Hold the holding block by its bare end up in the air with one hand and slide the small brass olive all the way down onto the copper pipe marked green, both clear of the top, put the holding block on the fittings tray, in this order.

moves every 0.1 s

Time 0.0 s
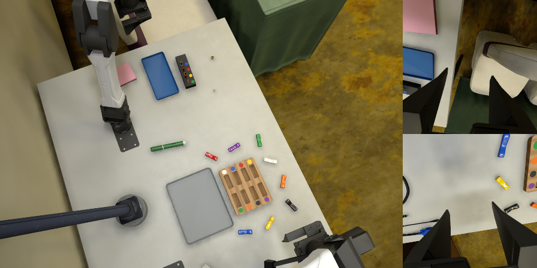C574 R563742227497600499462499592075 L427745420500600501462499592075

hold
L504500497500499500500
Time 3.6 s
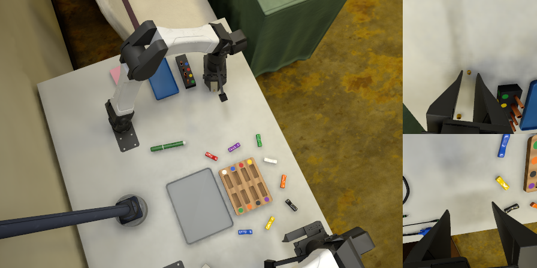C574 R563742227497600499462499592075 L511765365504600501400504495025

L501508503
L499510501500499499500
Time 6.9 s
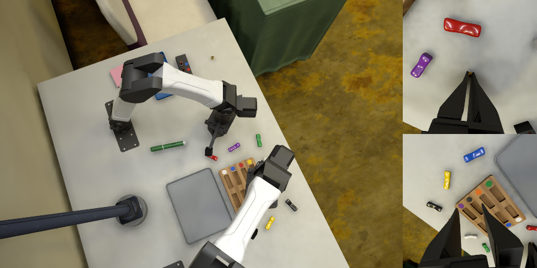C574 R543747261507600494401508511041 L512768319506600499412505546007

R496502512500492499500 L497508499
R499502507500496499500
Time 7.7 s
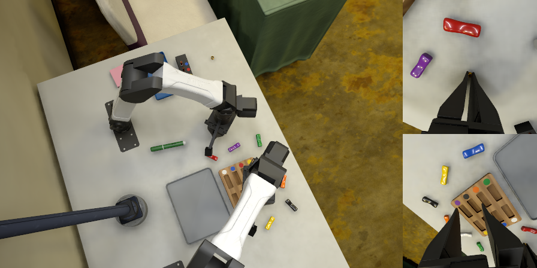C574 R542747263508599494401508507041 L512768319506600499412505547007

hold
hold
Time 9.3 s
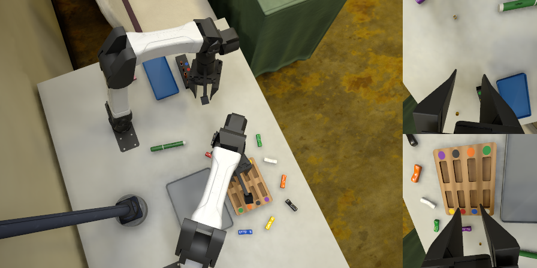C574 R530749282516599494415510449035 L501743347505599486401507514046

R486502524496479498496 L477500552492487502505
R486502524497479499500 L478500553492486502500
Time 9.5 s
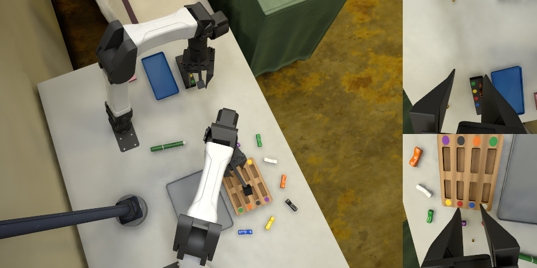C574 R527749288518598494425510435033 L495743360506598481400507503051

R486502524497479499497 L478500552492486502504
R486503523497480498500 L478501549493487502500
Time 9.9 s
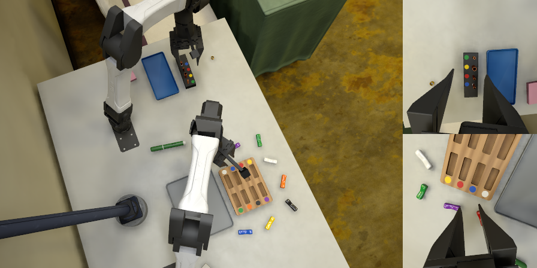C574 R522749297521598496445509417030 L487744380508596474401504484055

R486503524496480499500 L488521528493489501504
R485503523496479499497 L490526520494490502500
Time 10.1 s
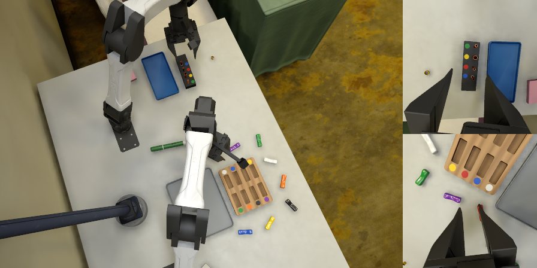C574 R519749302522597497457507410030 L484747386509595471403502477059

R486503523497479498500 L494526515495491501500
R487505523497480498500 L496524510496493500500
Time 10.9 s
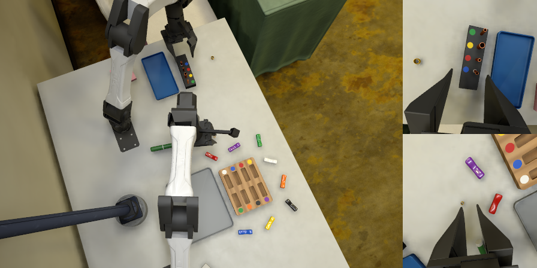C574 R511757316525597504508502400024 L482756391511594468405500468059

R496508508499489499500
R498506505499493499500
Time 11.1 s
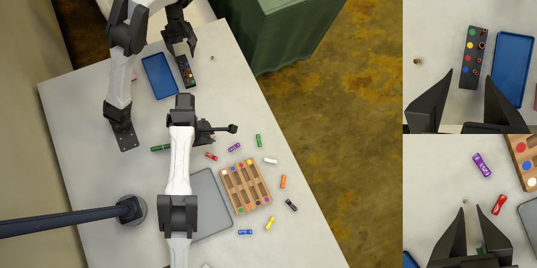C574 R510758318525597505516501401024 L482756391511594468405500468059

R498505501
hold
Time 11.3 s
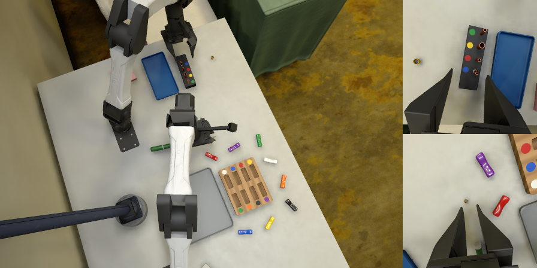C574 R510758319526597505518501402024 L482756391511594468405500468059

hold
hold
R502505502500500500500 L499504501500499500500
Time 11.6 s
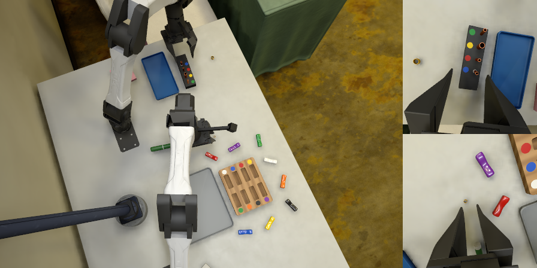C574 R510759318526597505518500402024 L482756391511594468405500468059

R505509504500500501500 L497506503501499500500
R506513507500500502500 L495509505503499499500
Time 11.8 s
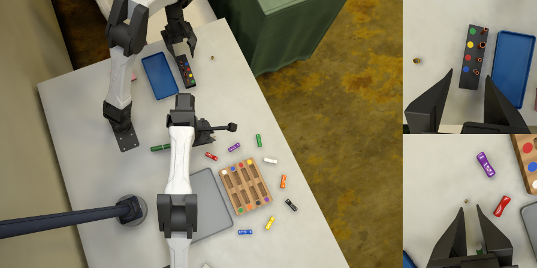C574 R510759319525597506518501402024 L481757392511594468405500468059

R508517508 L493513506504499499500
R508518508500501502500 L493517506504499499500
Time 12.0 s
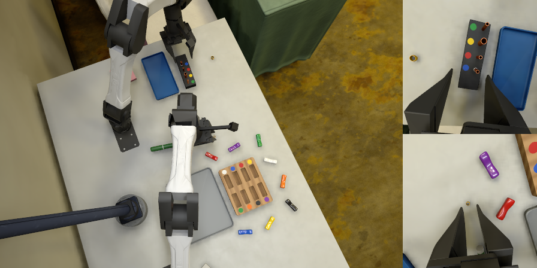C574 R511762320524597505518501402024 L480760393512595470406501467059

R506517505 L494519505503499499497
R504516503500500501500 L496517504
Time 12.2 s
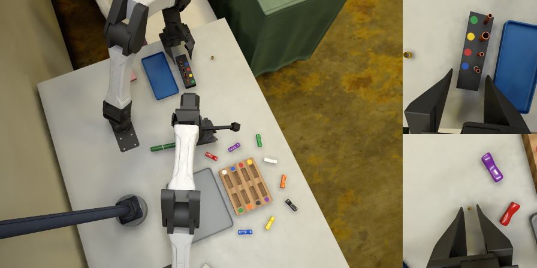C574 R513765321523597505517501402024 L480764394513595472406503466056

R502515500499499501500 L496516502
R501515497 L497513500
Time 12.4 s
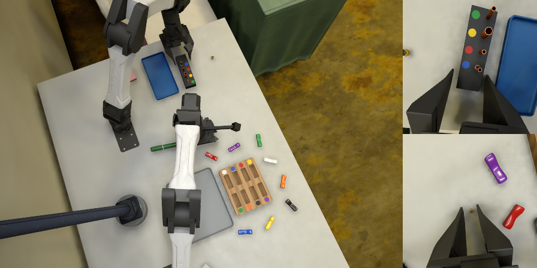C574 R513766322523597506518502402024 L479766394514595473406504466056

R501513497 L497511498
L497508499
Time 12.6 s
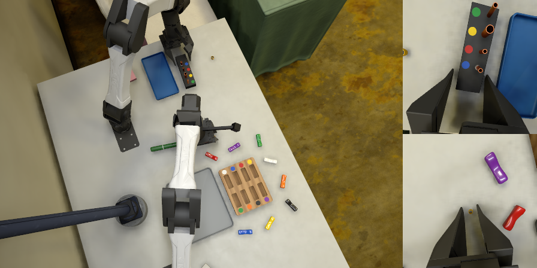C574 R513766321523597506518502402024 L479767394514595473406504466056

hold
hold
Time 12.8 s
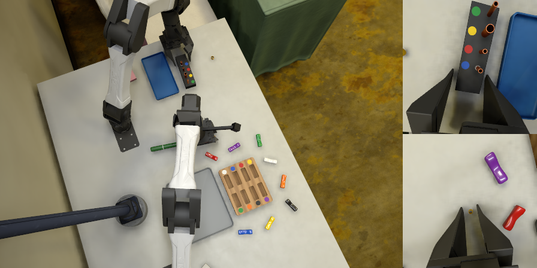C574 R513767321523597506518501402024 L479767394514595473406504466056

hold
R501511498498500501483 L498505499499501501460
L498505499499501501460
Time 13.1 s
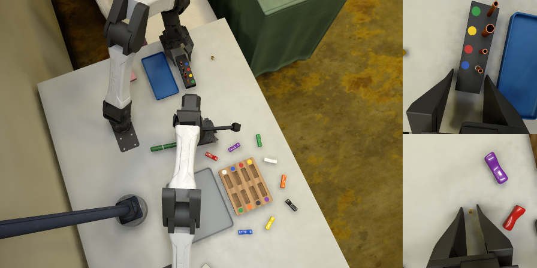C574 R513767321523597506518501402024 L479768394514595473406504466051

L498504500499500501460
L498503500500500501490
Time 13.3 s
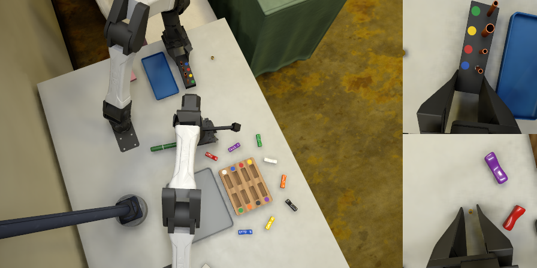C574 R513767321523597506518501402024 L479768394514595473406504466040

L498503500500500501490
L498504500500500501490
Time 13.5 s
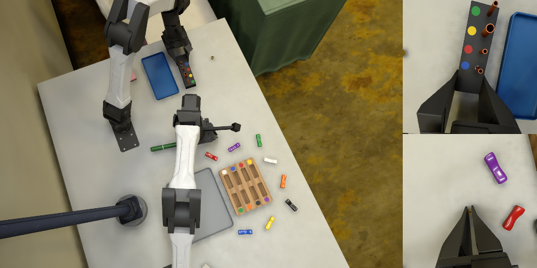C574 R513767321523597505518501402007 L479768394514595473406504466040

R501507499 L499497499499500500500
R501500500499500501497 L501486498499500499500
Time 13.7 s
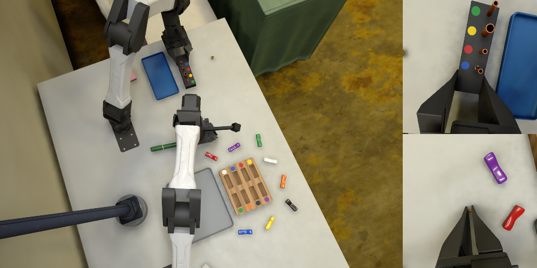C574 R513766321523597505518501402007 L479767394514595472406504466040

R501487501501500501500 L503475493499500498500
R501473503503499501500 L505464489
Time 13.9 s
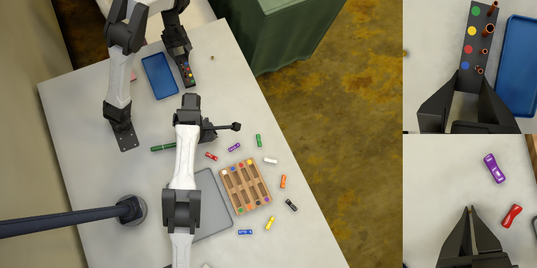C574 R513764321523597505518501402007 L479765393513595472406503466040

R500461500505498501500 L507459479498500498500
R498451496508497502500 L510460466497502498500
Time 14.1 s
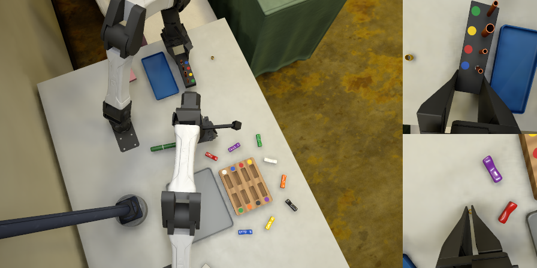C574 R513759321522597507520503402007 L480759390513595472406503467040

R494443491511496502500 L513466453497503497500
R489443485511495502500 L514474443496504497500
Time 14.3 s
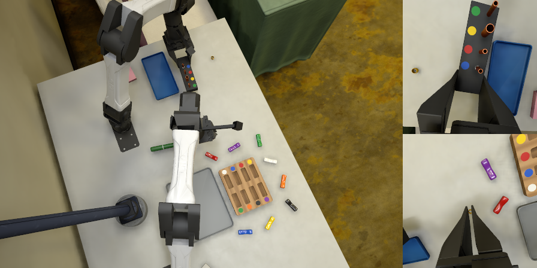C574 R511748319520597515522511403007 L483754382513595473405504470040

R487452478511495502500 L515483439496504498500
R483465471510495503500 L518488437496504498500
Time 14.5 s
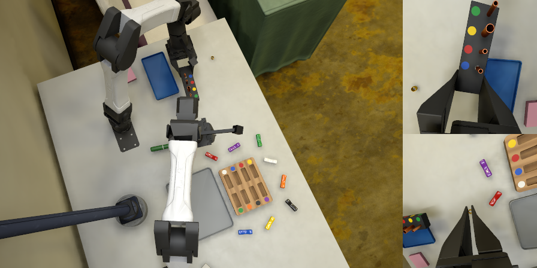C574 R509739314519595523525518405007 L486753371511595472404504473040

R480478467509495503500 L519490437497504497500
R480486466508496503500 L518491436497503497500
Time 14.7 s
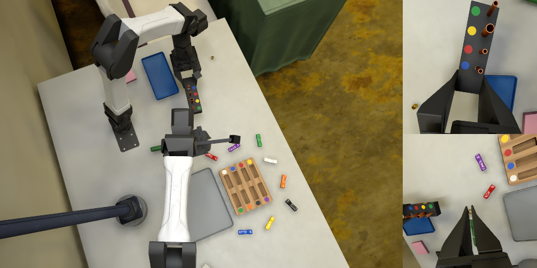C574 R505735308516594529527524407007 L489753360511595472403504476040

R483489470507497502500 L517491436496504497500
R488491478505498501500 L516492436496504497500
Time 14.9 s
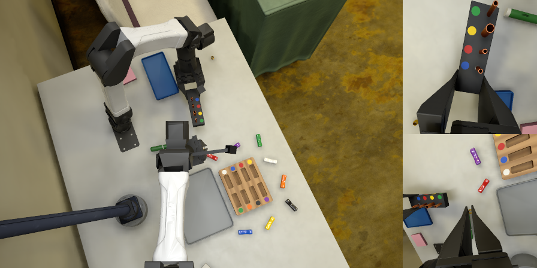C574 R503734303515593533528528408007 L492753349510595471402504479040

R492493488 L515492439496504497500
L513492443495504498500
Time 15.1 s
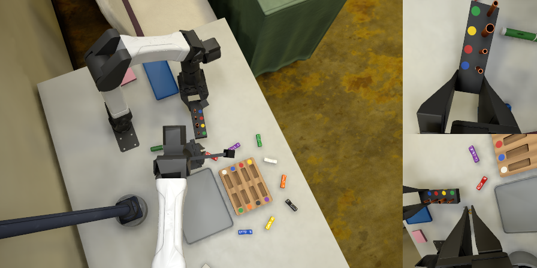C574 R502733301515593534529529409007 L495753341510595472402505481040

L510491454495503498500
L506492465495502498500
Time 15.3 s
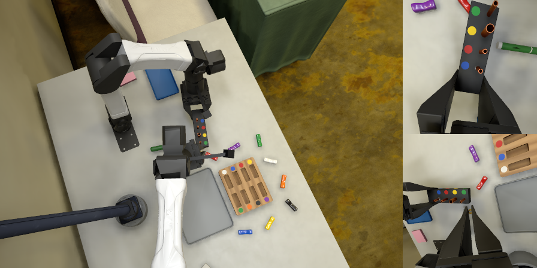C574 R501733301514593534529529409007 L497753331509595471401504483040

L503492477
L502491485
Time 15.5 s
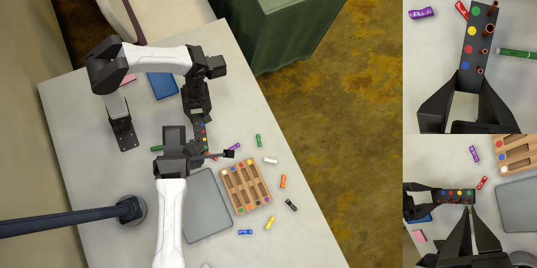C574 R501733301514593534529529409007 L497753329508595471401503484040

L502491490
hold
hold
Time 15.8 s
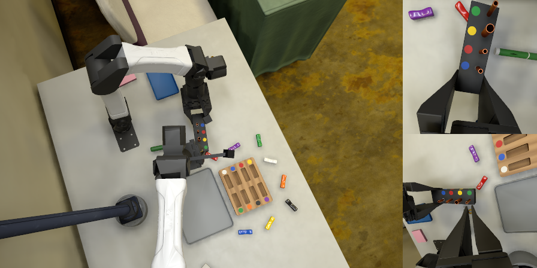C574 R501733301514593534529529409007 L497753329508595471401503484040

R500502500
R502507501500500501500
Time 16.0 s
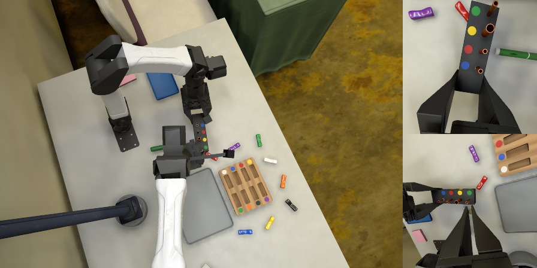C574 R502733301514593534529529409007 L497753329508595471401503484040

R501512504501499502500
R501517508
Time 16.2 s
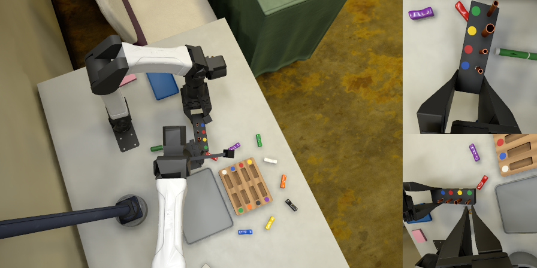C574 R502734301514593534529529409007 L497753329508595471401503484040

R501521509501499502500
R501522509501499502500
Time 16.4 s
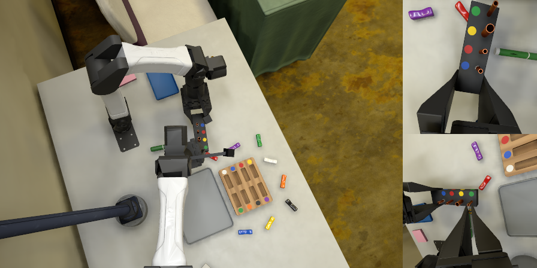C574 R502737303513593536529531410007 L497753329508595471401503484040

R500520506
R499517505
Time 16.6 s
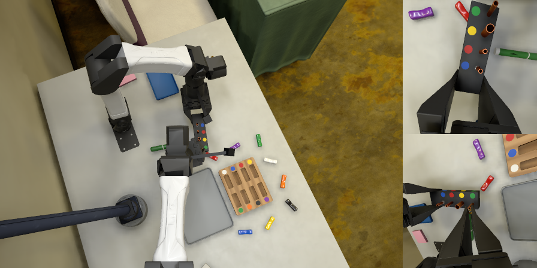C574 R502740305511592537529533410007 L497753329508595471401503484040

R499513503499499501500
R500510501
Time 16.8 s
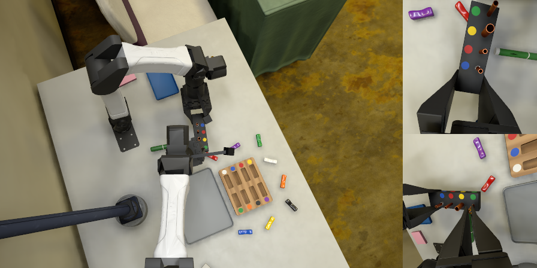C574 R501742306511592537529533410007 L497753329508595471401503484040

R499508500499499500500
hold
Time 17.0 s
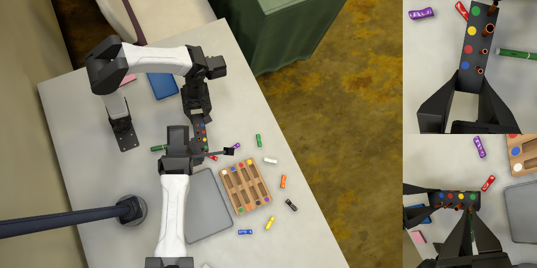C574 R501742306510592537530533410007 L497753329508595471401503484040

hold
hold
R500506499
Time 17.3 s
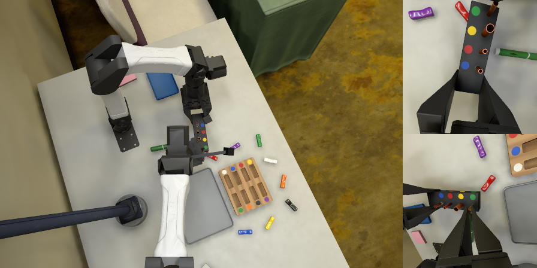C574 R501743306510592537530533410007 L497753329508595471401503484040

R499508499
R499508500
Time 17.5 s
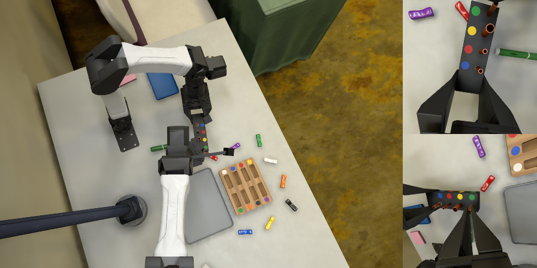C574 R501743306510592537530533410007 L497753329508595471401503484040

R498507502499499500500
R497505504500499500500
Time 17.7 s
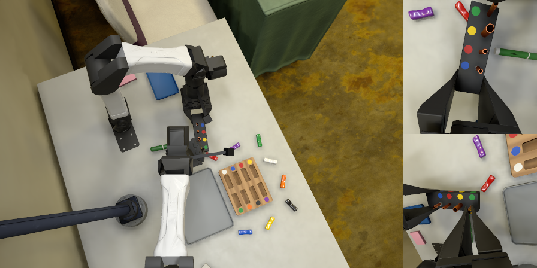C574 R501743306510592537530533411007 L497753329508595471401503484040

R497504507500500500500
R498504507
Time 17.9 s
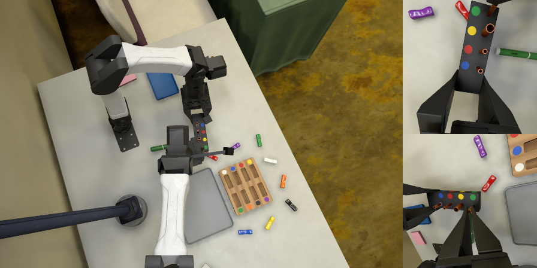C574 R501743306510592538530533411007 L497753329508595471401503484040

R498505506498500499500
R498506504496500499500
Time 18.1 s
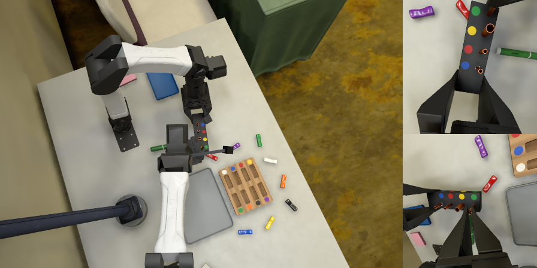C574 R501744307512592536530532410007 L497753329508596472401504484040

R498506503494499498500
R498506503491499498500
